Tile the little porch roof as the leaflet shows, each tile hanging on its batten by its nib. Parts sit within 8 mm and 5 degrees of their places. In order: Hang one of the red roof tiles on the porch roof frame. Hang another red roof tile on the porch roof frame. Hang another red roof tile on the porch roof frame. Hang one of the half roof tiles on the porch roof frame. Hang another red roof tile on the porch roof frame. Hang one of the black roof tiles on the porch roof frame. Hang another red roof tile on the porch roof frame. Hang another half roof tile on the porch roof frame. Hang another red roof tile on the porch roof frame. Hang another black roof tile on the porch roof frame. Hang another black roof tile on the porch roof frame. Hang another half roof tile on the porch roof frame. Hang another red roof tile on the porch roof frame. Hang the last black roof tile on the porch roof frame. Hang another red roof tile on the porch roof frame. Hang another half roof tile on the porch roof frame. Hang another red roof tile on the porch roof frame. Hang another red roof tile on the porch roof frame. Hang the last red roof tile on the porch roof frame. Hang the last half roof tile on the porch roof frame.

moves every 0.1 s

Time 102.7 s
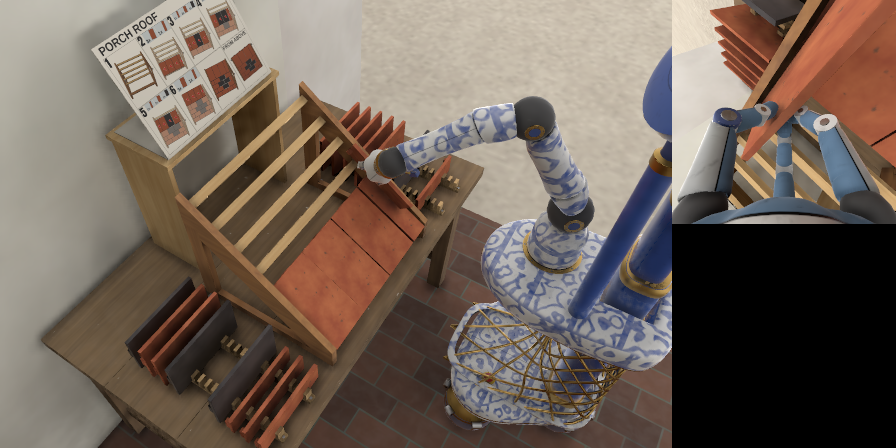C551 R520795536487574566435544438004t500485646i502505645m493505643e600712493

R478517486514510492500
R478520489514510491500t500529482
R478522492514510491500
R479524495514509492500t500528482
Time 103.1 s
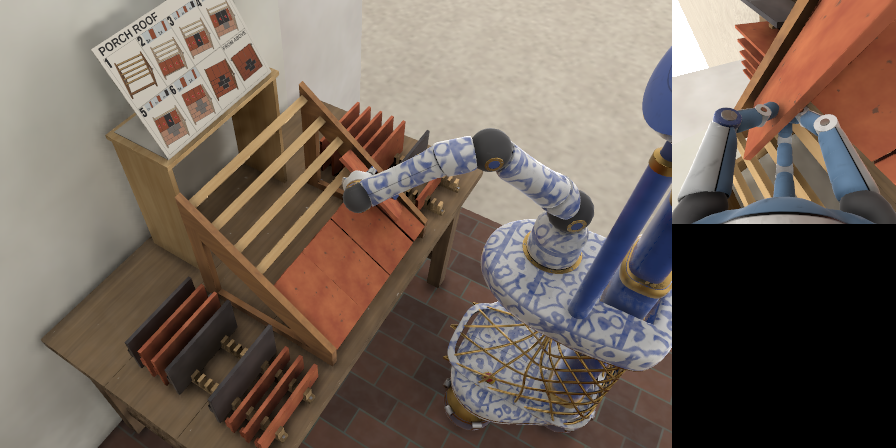C551 R511802531507559580434563459004t500485645i502506645m493506644e580730486

R479525498514509492500
R481527500514509492500
R485528501513509492500t500527483
R496521499508505495500i470477466
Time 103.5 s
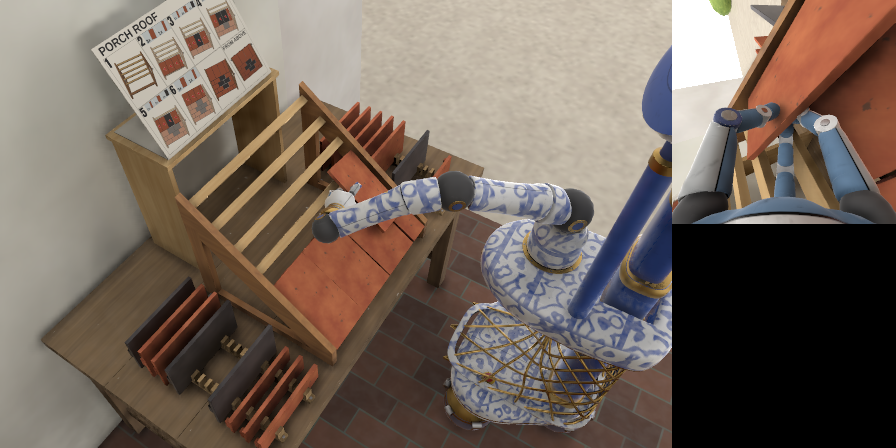C551 R504813530525540588438577483005t500487644i503507646m493507644e564760481

R504512498t500526484i469476465
R506504497
R504502497
Ri469476464
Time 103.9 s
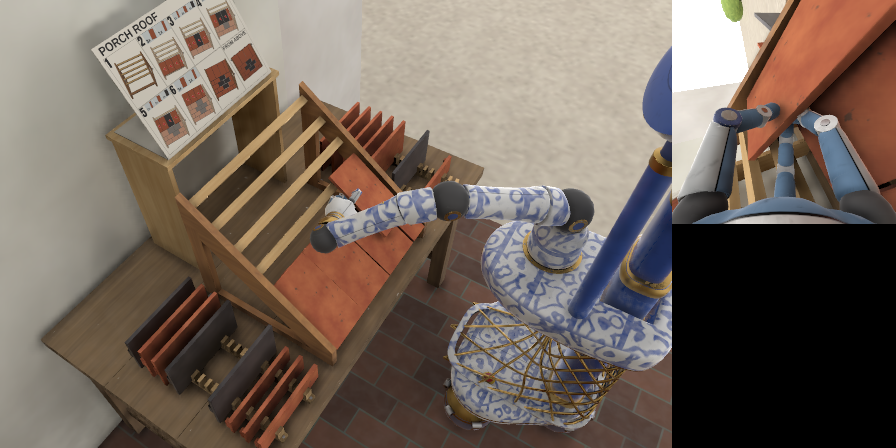C551 R505816530527537589439578486005t500487644i503508646m493508644e564762480

hold
Rt500525485
hold
R500501500t500520489i474481475m524483480
R499500500499501503500t500507497i490492493m509494495
R499499500500502505500t500499500i501500500m499500500
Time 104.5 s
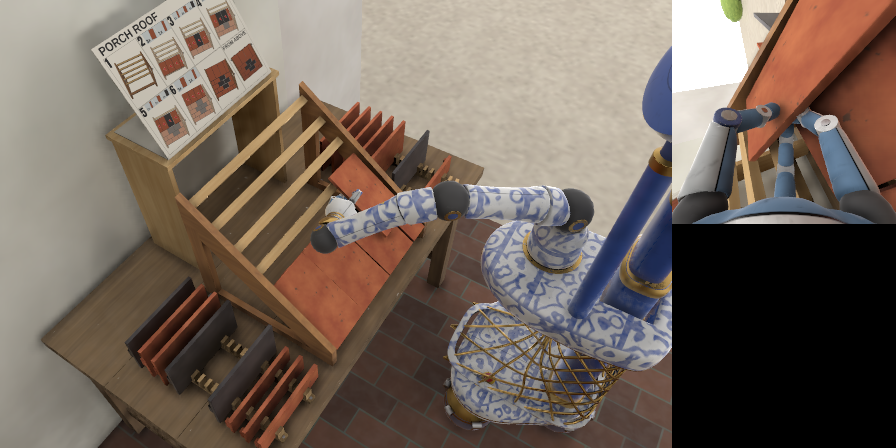C551 R505816529527538589438577486006t500486644i503508646m493508645e564763480

Rm499500500
Rt500498500i501500499m498499499
R500499500t500498500i501500499m498499499
R500499499t500493500i506502499m494501499
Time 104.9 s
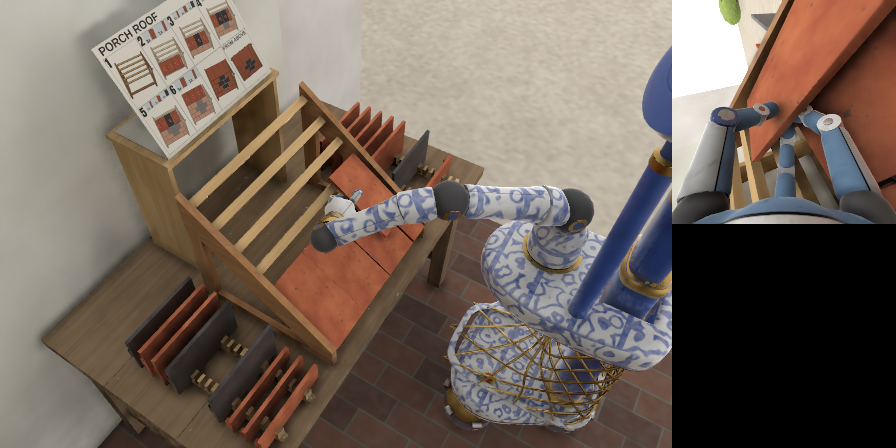C551 R505816530527538589436575487011t500484644i505510647m491510645e564762480

R500499495t500485501i519506499m486504500
R502500489t500485502i526509499m480506501
R504504482t500491502i526509499m481505501
R506508478t500498501i520507499m491502501
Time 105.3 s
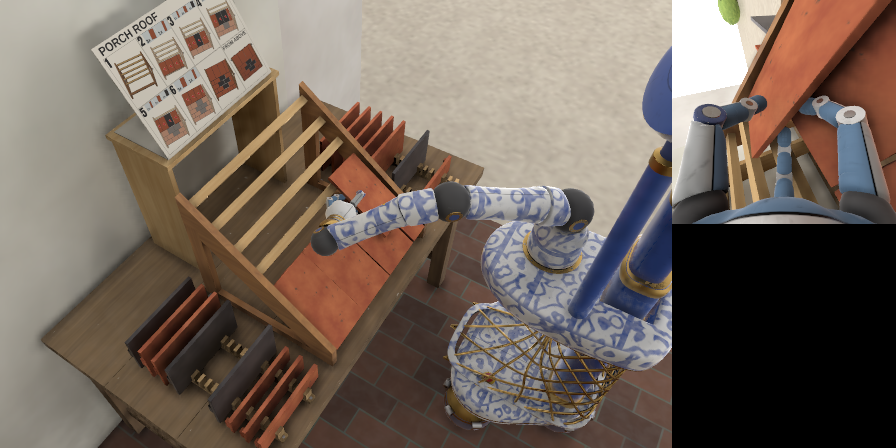C551 R506816527526538588436575487041t500469646i522514645m475515646e564762478

R507509477t500501500i514504499m500500501
R506507481i508503500m504499501
R500500492i502501501
R494494505i492498502
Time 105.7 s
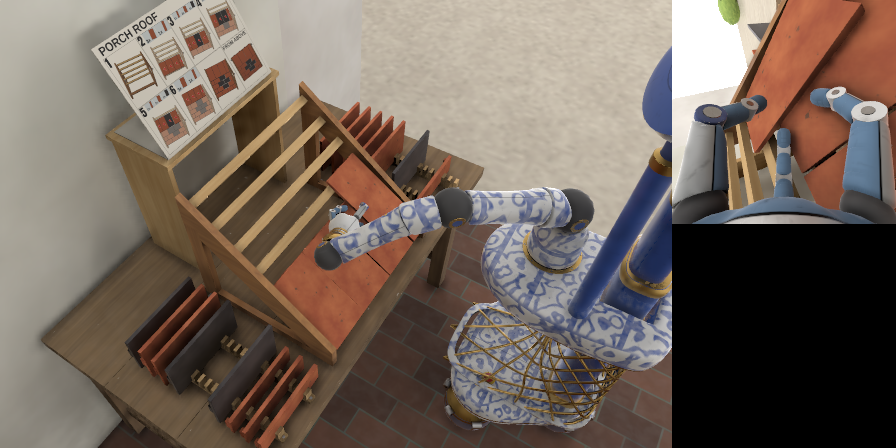C551 R508819518526538589436575487054t500469646i538519645m473516647e565762474

R495493514i489496502
R500496517i490497501
R503498512
R503499507i497499500
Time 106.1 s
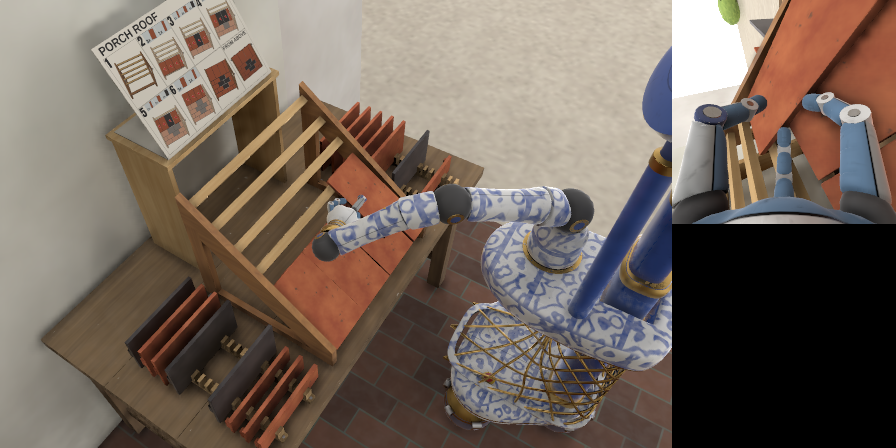C551 R507817523526538589436575487046t500469646i528516646m474516646e564761477

hold
hold
hold
Ri499499500
Rt500501500i499498500m501498500
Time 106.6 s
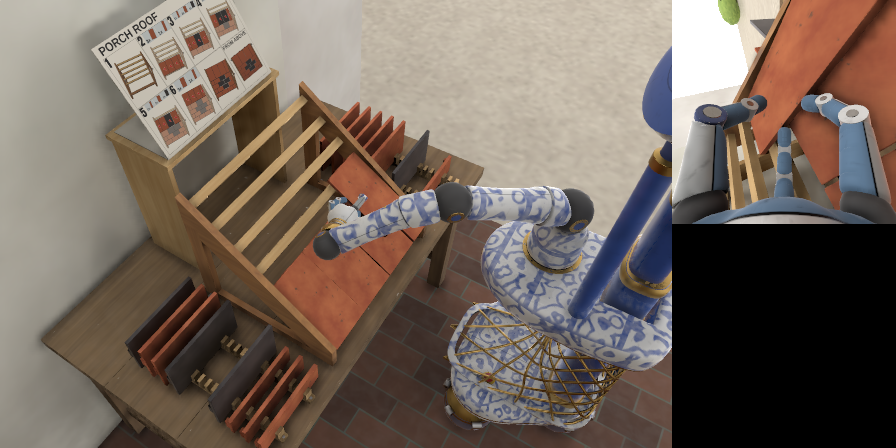C551 R507817524526538588436575487045t500469646i526516646m474516647e565761477

R503492495t500502500i497498499m503497499
R505481489t500511496i486491494m515491494
R509468492498502502500t500521491i474485486m526485486
R513460500496505505500t500523490i473484484m527484484
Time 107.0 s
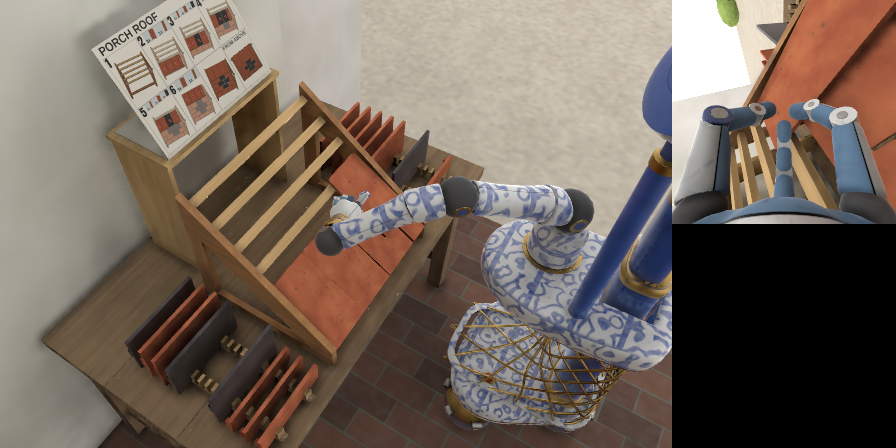C551 R509810521527539588435575486016t500481642i513508641m488507641e567754476

R516464517494509508500t500491505i511506506m488507506
R517476532493511510500t500483508
R517487541492512510500
R518492542491513511500
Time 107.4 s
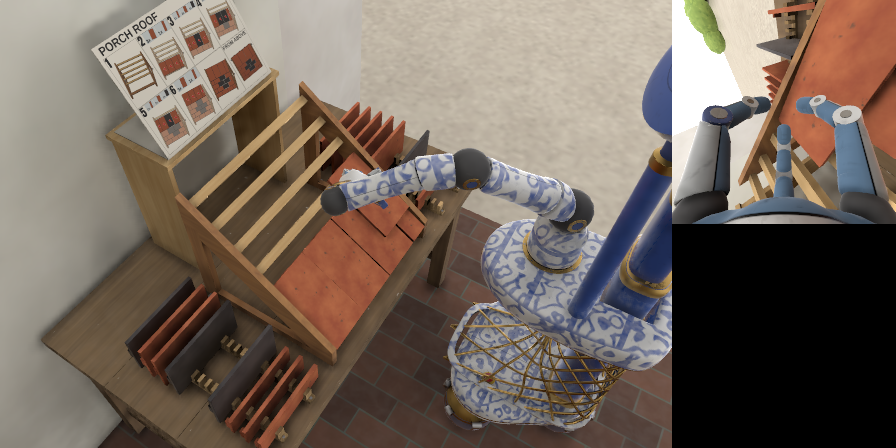C551 R517799535533554577422562490036t500473647i523513646m478513646e572741485

R520495541491513511500t500499499
R521496541491512512500i501501500
R523497540491512512500t500499500
R524499540491512511500
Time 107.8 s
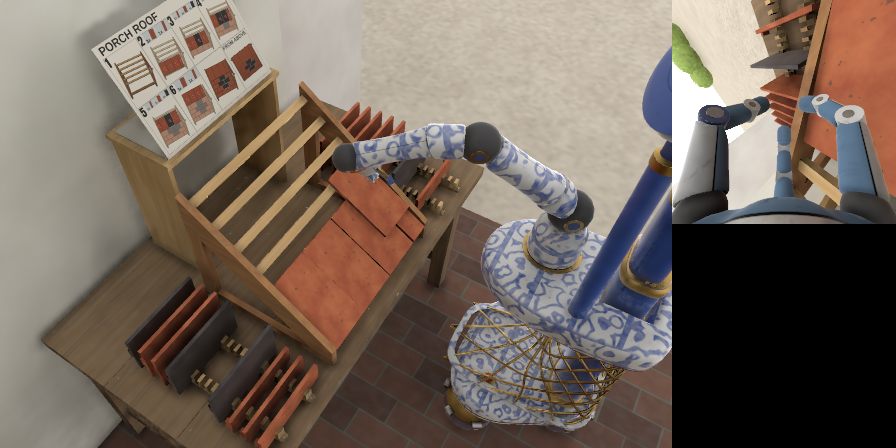C551 R526798551536569563412547498039t500472646i524514647m476514647e579731497

R525501540491512511500
R527503539491513511500
R529505538491513512500
R529508538491512512500
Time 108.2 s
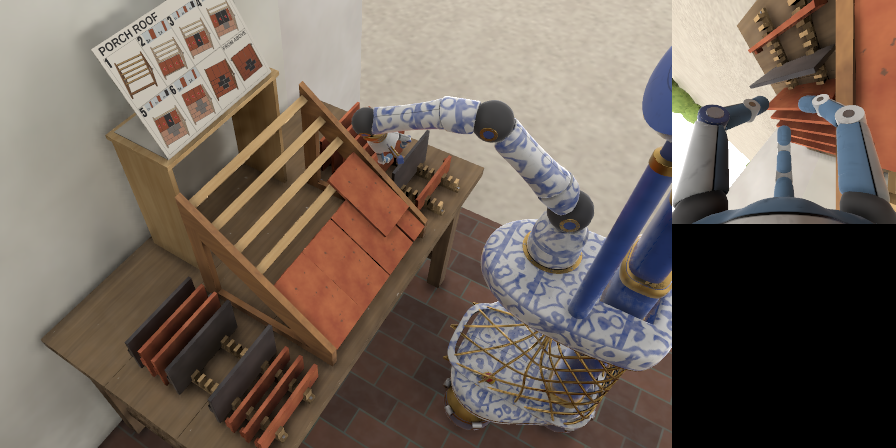C551 R538800568533582546406532510040t500472646i524514647m476514647e587725508

R531509537491512512500
R533511537491512511500
R535511536491512511500
R536512536491512512500
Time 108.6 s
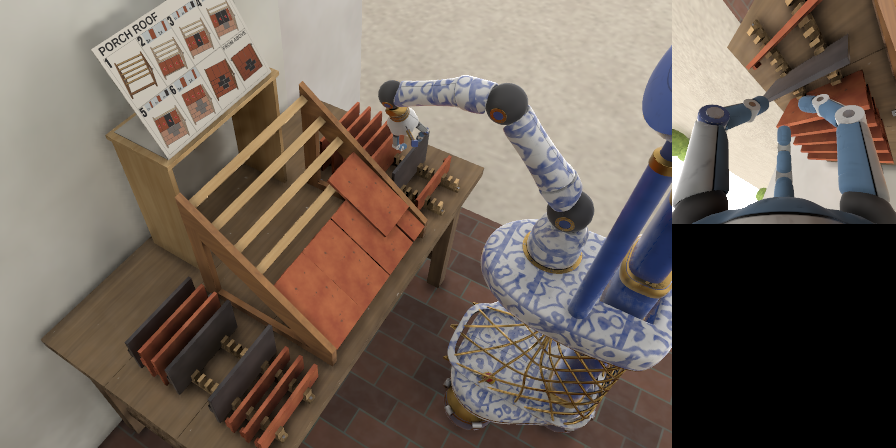C551 R549805581527591532405521522040t500472646i524514647m476514647e596721518

R537512535491512512500
R539512534491512511500
R540512534491512511500
R541512533492512512500
